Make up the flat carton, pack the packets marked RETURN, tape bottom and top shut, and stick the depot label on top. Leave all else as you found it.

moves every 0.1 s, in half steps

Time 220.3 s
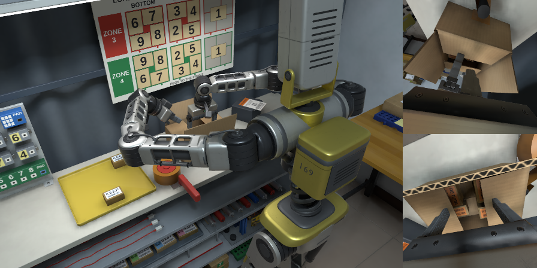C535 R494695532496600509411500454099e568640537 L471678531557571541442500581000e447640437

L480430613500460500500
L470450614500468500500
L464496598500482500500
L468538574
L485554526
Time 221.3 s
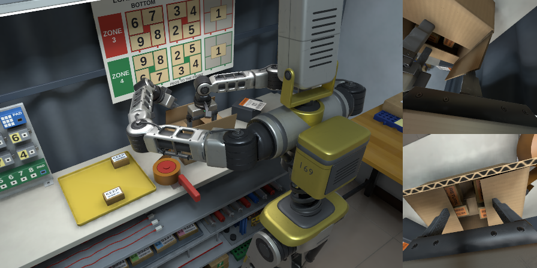C535 R494695532496600509411500454099e567640537 L468676548546571554424499565000e450639446

L519516463
L513510481
L509506492
hold
hold
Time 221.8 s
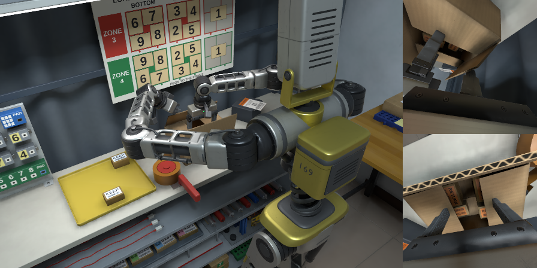C535 R493695532496600508411500454099e567640537 L470678543545571554424499565000e448639441

L515518480499500498500
L522532464
L522546461
L520552471
L515554480
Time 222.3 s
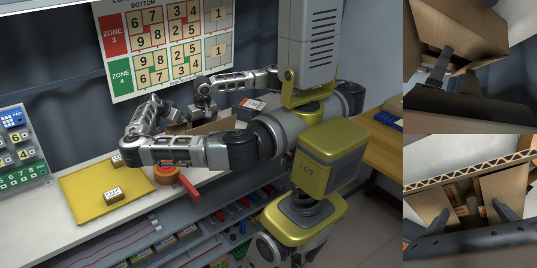C535 R493695532495600509411500454099e567640537 L473686536545570555423499564000e447643434

L509550489
L506536495
L500522497497500500500
L499514498
hold
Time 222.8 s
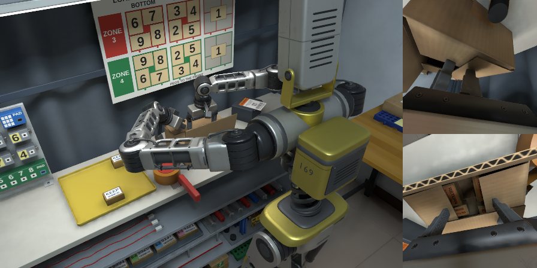C535 R493695532495600509411500454099e567640537 L475692535546570555423500564000e447646433

hold
hold
R503452500503498500489 L498508501498502501500
R505398496504494502460 L498508501497506503500
R505372493512496505460 L498506501495514504500
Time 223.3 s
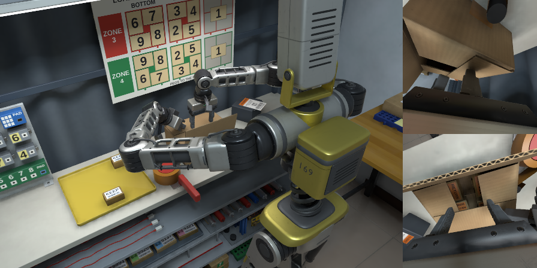C535 R494685531494599510412500452061e568635538 L475692535546571554424500565000e447646434

R507380486519498510460 L498508501491522508500e508494535
R516414460524500514460 L497510503484528518500e511480548
R527454433528500515478e510460502 L497512503479530528500e516470560
R533488412531500516500 L497514503474530537500
R531512406533500517500 L497516500471530543500
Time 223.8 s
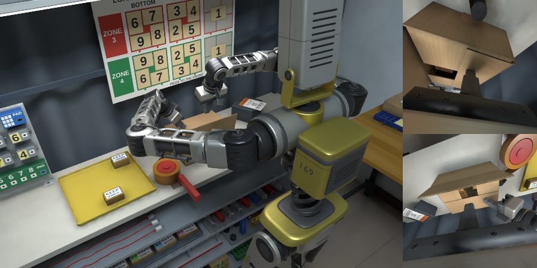C535 R500665518482593533412500452000e570622539 L475693535542586530443499582000e450640447

R517552426531500516500 L497518500468534553500
R498576460527500514500 L496518501471536556500
R484554500515500508500 L494516502481522537500
R477514532505500503500 L493514501492508515500
R473498549509500505500
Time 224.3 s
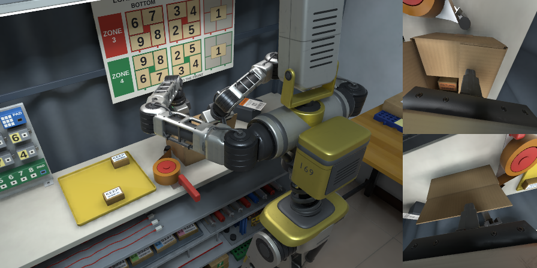C535 R499676510472582550412500452000e564626535 L475694535513599505462500593000e458632461

R471500553518500509500e504486502
R470506551524500514500e497492497
R471512550528500515500e493504495
R474522547530500517500e493508495
R476526549530500517500
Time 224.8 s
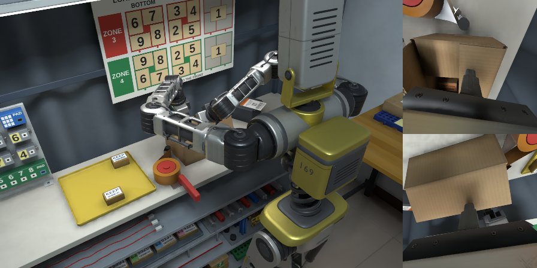C535 R492678523463564567413500452000e563625534 L475694536513599506462499593000e458632461

R474526547531500516500
R474522550531502516500
R476522546528502515500
R478526542524500514500
R481530537519500510500
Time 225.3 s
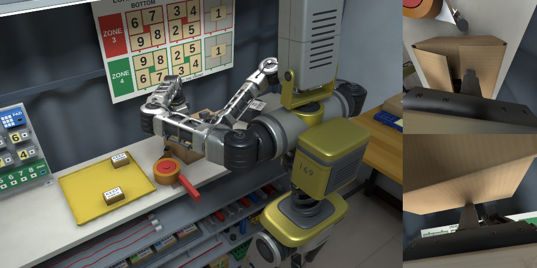C535 R486684534455538581413500452000e560631531 L474694536512599506462499593000e458633461

R485536528515500508500e486526486 L503512497
R492540515e491526489 Le501498502
R497538503e499532496
R502528499e507534502
R503520497e504524502
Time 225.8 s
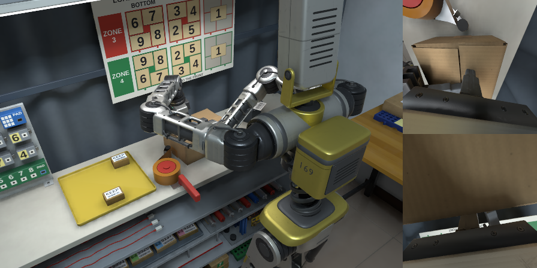C535 R484692538454530583413500451000e559638530 L474694536512599506462499593000e458632462

Re505514503
R502510499
hold
hold
Re504516502
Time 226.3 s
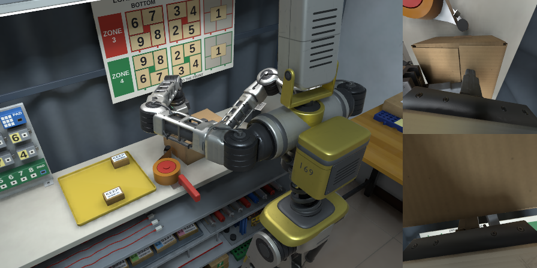C535 R484692538454530583413500451000e559640530 L474694536512599506462499593000e458632462

Re521546509
Re529566510
Re532574504
Re533576499
Re532576491
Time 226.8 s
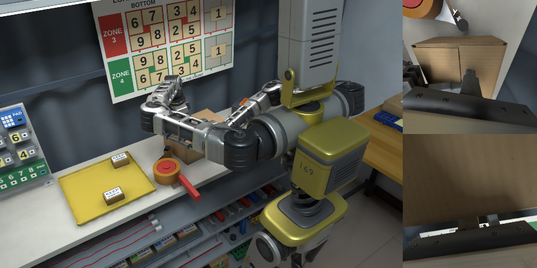C535 R484692538454530583413500451000e566655531 L474694536512599506462499593000e458632462

Re530576483
Re528572477
Re527570470
Re525570464
R503510500e518552469
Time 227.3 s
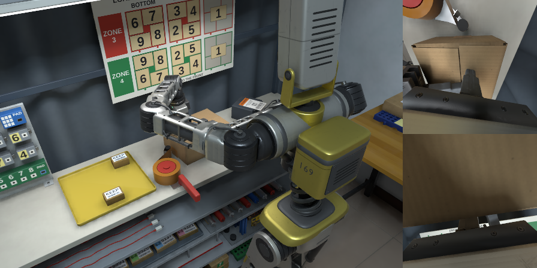C535 R484692538454530583413500451000e573674525 L474694536512599506462499593000e458632462

hold
hold
hold
L486472483497496500519
L470438465496486498529
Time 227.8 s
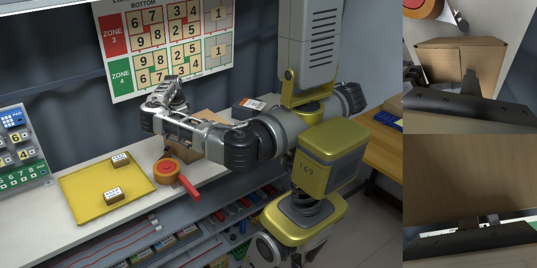C535 R484692538453530583413500451000e574676523 L473692534512599505461500592006e457631460

L466436447494464502500
L475464430488442505508
L482488419487430506500e469476435
L488504414490426506508e471482431
L495514410492424506500e474492428
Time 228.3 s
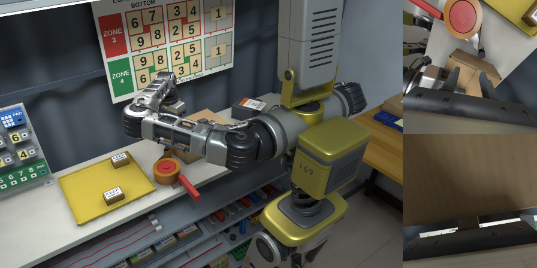C535 R484692538453530583413500451000e575676523 L467683515506600502420503561045e449624444

L500520409492424506508e477498426
L507522408494424505500
L514522408495424504509
L520528408497424503500
L525534409498424501508
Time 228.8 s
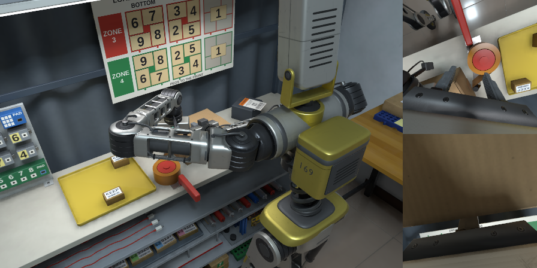C535 R484692538453530583413500451000e574676523 L470689490500600500400500494062e444625423

L532542411498424501500
L534544416500430500500
L523532447499456498500
L507512481499482498500
L500502500
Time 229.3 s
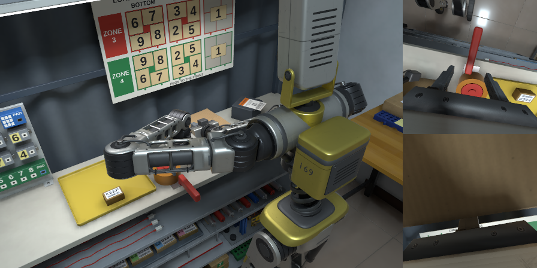C535 R484692538453530583413500451000e575676523 L476698473500600500415500448070e444630410

hold
L500500500500500500500
hold
hold
L482464538500526503490e499476530
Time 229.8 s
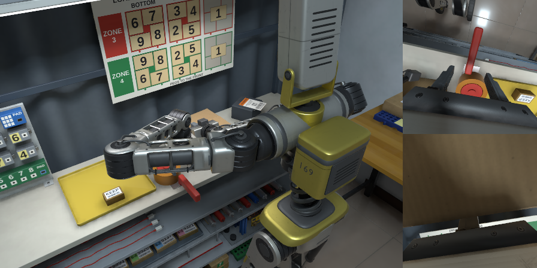C535 R484692538453530583413500451000e574676523 L476697474500600500414500449070e444630410

L466426578500552503478
L464416600500566503500
L468430605500572500487
L476446611502576499500
L484460615504580499486e521478594
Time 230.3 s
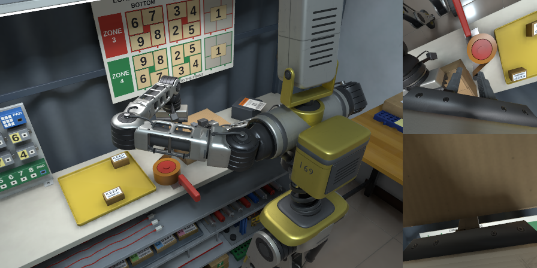C535 R484692538453530583413500451000e575676523 L468678502500600501401500512023e445621430

L495472616506584498500
L505482615506584495488
L517506611509584492500
L525532602511582491491
L525566583509570492500
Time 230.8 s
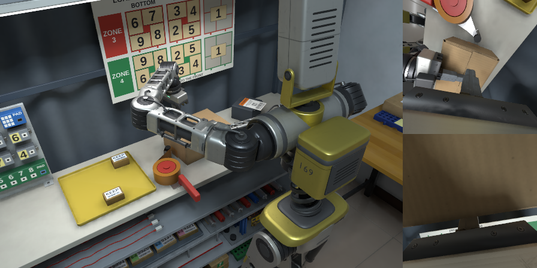C535 R484692538453530583413500451000e574676523 L471679531509599505437502578000e454623454

L523592562509552495500e530550551
L513588534506528498500e519542529
R502508499 L503568510503510500500e506528508
R503496500 L498540501e501520502
R501484502497498497500 Le499506498
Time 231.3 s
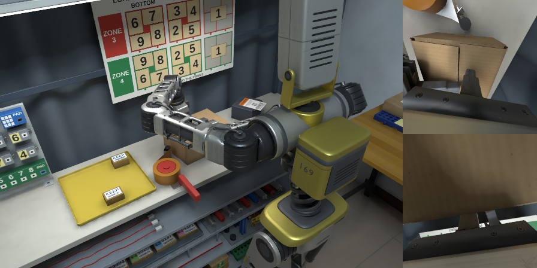C535 R484690538453530583413500451000e574676524 L473694537512599507452500588000e459632462

R495486512499490498500
R488500520497484500500
R491512518498486501500
R496522508
R500522503499498498500
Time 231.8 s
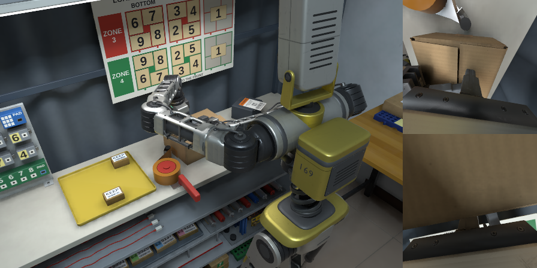C535 R482692540446530578418500443000e578676527 L473694537512599507452500588000e459632462

R500516500
hold
hold
L483472480499492498521
L468434456496480501531
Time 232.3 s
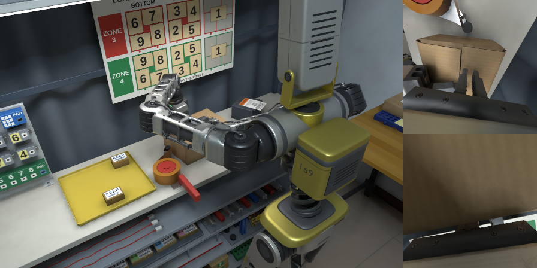C535 R482692540445530578418500443000e578676527 L471690534512599506449501586027e457631461

L472434429493456504500
L486464408488432505510
L495494397487420506500e463476419
L501510392488416507510
L507520390490416506500
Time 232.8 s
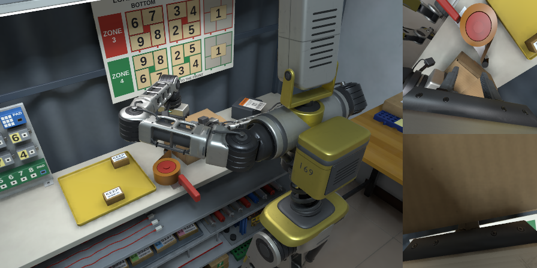C535 R482692540445530578418500443000e578676527 L469684508503600502407502536051e448623441

L510526390493416504509
L514532389495416504500
L520540390495416504510
L525550393498418501500e495516416
L527556402500424500500
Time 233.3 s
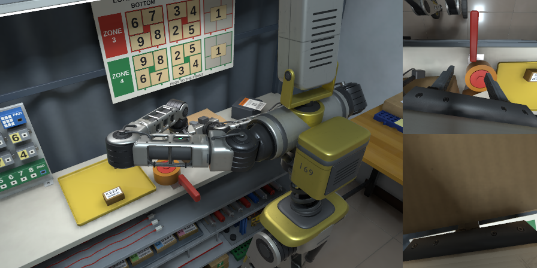C535 R482692540445530578418500443000e578676527 L475695479500600501408500461070e444627417

L518538438499452498500
L506516476499480498500
hold
hold
hold
L498534501500502500491
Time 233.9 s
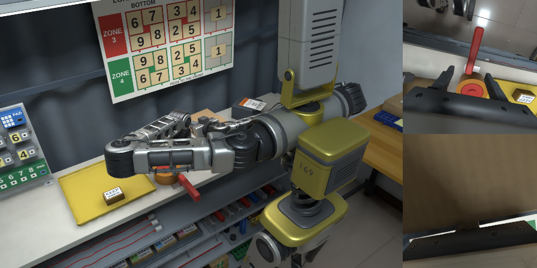C535 R482692540445530578418500443000e578676527 L476698473500600500415500447070e444629410

L497564500500502500482
L497574497
L497568500500500500493
L500560500
L500550500
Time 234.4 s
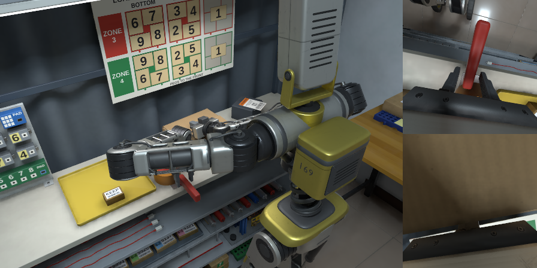C535 R482692540445530578418500443000e578676527 L476715473500600500414500448045e444635414

L500528500
L498510501
L498500501
L500500500500500500485
hold
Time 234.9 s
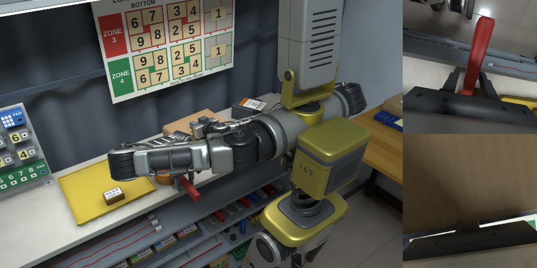C535 R482692540445530578418500443000e578676527 L476719473500600500414500448031e444637414

L498502501
hold
hold
hold
L500500500500500500470
Le499490506
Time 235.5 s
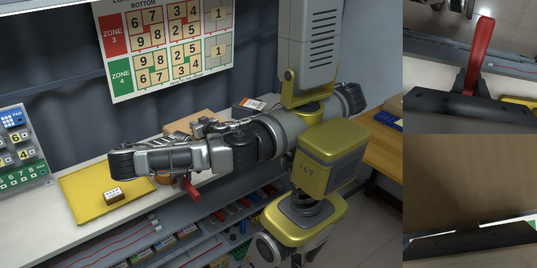C535 R482692540445530578418500443000e578676527 L476719473500600500414500448022e444637414

hold
hold
L498494501
L498484501
L500452503501502502500
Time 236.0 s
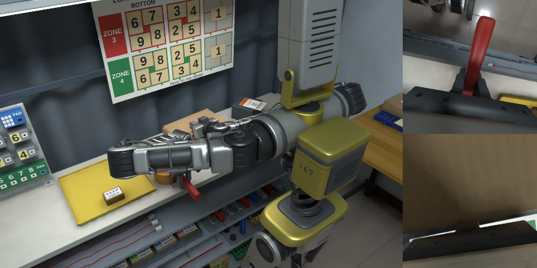C535 R482692540445530578418500443000e578676527 L476717473501600499414500448022e444635415

L498410504504504505500
L497376505505512509500
L496364508507524515500
L496364511511534519500
L495364512511536522500e504454492
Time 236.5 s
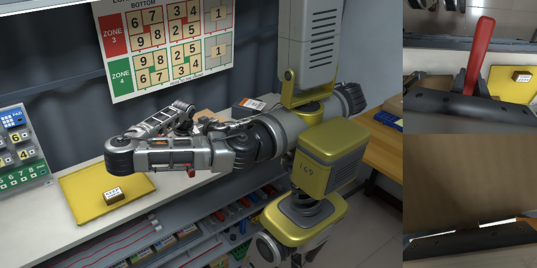C535 R482692540446530578418500443000e578676527 L476684475490599507406493466022e444626409

L495364512512536524500e507452499
L496364517512538524500e508450504
L494366524513544528500e509448508
L488366536514550535500e510448515
L485374544513554541500e512450521
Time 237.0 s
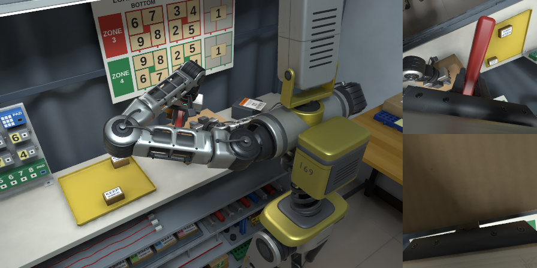C535 R482692540445530578418500443000e578676527 L474648481471592525405469505022e446612411

L485384551513556547500e512454521
L485398560512556552500e512460521
L483410567512556558500
L484418571512556561500
L487420568510552565500
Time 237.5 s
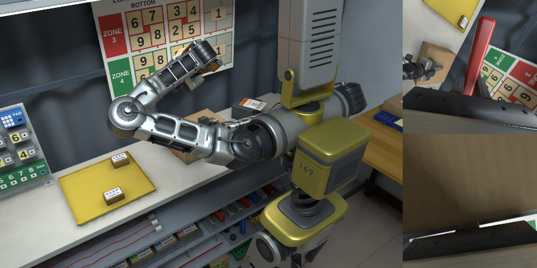C535 R482692540446530578418500443000e578676527 L469622498449567554447426542022e449603417

L488430570510548568500
L489450574509544570500
L490482576508538572500e498506520
L489516577507532570500e495516525
L488552576507524565500e491532536
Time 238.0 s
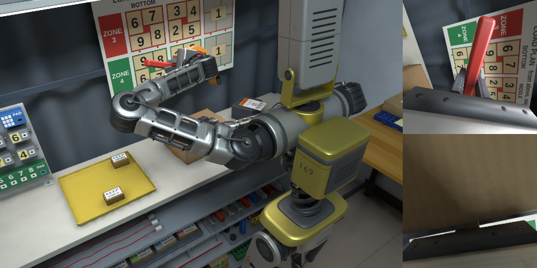C535 R482692540445530578418500443000e578676527 L466616518440526576520413545022e449603423

L487584571508518559500e491544549
L502592568504514551500e497546568
L524578566499510545500e511534588
L553552570492508538500e529514603
L582524573487504532500e553490617
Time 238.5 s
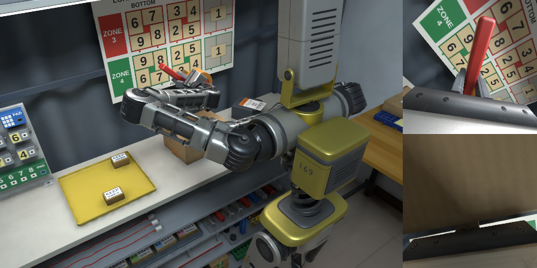C535 R482692540446530578418500443000e578676527 L473634537443501582561433543022e451611444

L601506574485502526500e570482618
L608496574484502524500e585482611
L608494574482500525500e593484599
L608494574482500525500e599488587
L606506570482502525500e603498576
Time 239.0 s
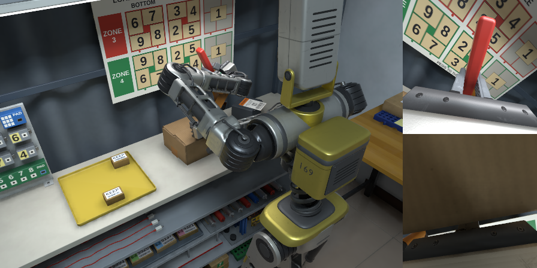C535 R482692540445530578418500443000e578676527 L502634557443500582575459552022e475607473

L595530564480502529500e599512566
L583560556476502533500e596530558
L572588549474502535500e592548551
L545586532477502532500e565548534
L508558506484500524500e513540513
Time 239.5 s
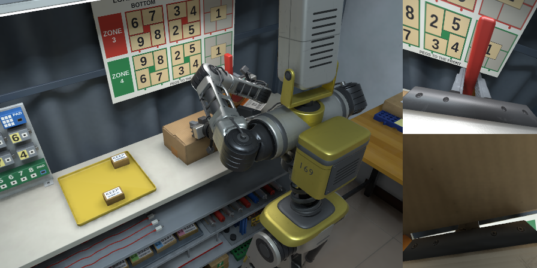C535 R482692540445530578418500443000e578676527 L521651570443500582582495557022e500615488

L482526491490500513500e482522500
L482510491
L489502496
R501510502
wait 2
L489486496497500503500
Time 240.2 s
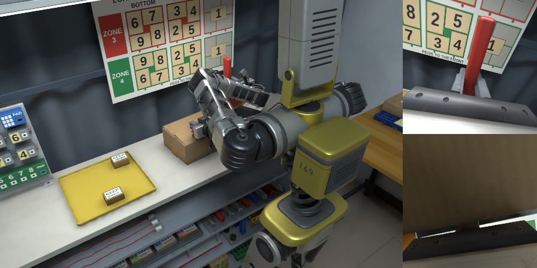C535 R482692540445530578418500443000e578676527 L519653568443500582582497557022e497618488

L486474493498500501500
L482468491500498500500
L482470491500498500500
L482468491502500499500
L482466491503500497500
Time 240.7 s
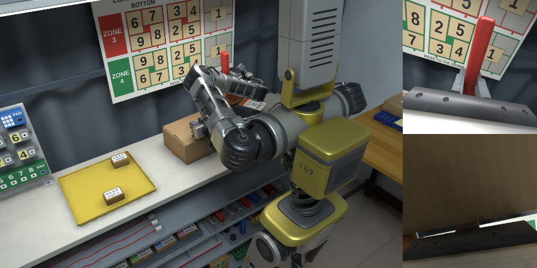C535 R482692540445530578418500443000e578676527 L516646567444500583582492556022e493614486

L482466491503500495500
L481468490507500489500
L464482478511498483500
L445500465516498479500
L446514467515500480500
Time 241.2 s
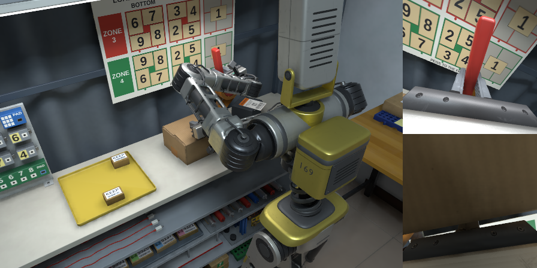C535 R482692540445530578418500443000e578676527 L508640561443500582580478555022e483611480

L457520473511500483500
L461518475510500484500e464508478
L456514472510500487500e463504474
L450514469508498488500
R502508499 L450514469507498489500
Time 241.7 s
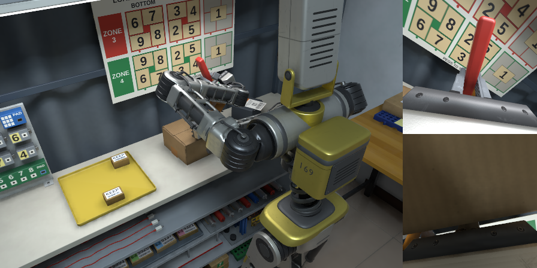C535 R482692541445530578418500443000e578676527 L496643553443500582576460552022e471614473

R507500489 L458516472507500489500
R516494476 L466516479507500486500
R534492448e507510496 L471518480507500486500
R549496428e511518491 L473518483507500489500
R538508445e508518488 L475518482507500489500
